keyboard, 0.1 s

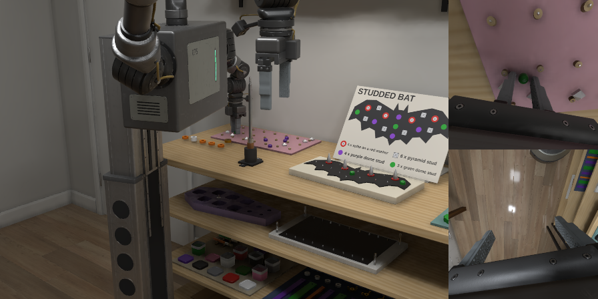R 97 228 1095, 0 100 0, 38 0 92, 110. L 38 655 2428, 0 100 0, 49 0 -87, 28. Base. Camera 679, -1 29 96, 100 2 0

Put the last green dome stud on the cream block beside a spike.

L> x28
